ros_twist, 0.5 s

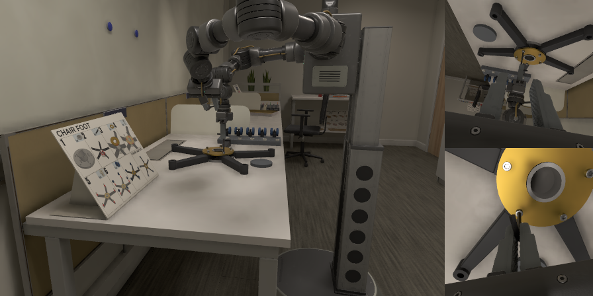R 488 -84 127, 0 0 -100, 4 -100 0, 5. L 450 267 306, 0 -71 -71, 100 0 0, 30. Base. Camera 142 1365 429, 23 -94 -24, -97 -24 0

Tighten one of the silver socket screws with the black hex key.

right_twist: {linear: {x: -0.005, y: -0.006, z: 0.000}, angular: {x: 0.00, y: 0.00, z: -2.21}}
right_gripper: {position: 0.000}
left_twist: {linear: {x: 0.000, y: 0.000, z: 0.000}, angular: {x: 0.00, y: 0.00, z: 0.00}}
left_gripper: {position: 0.030}
cmd_vel: {linear: {x: 0.000, y: 0.000}, angular: {z: 0.000}}
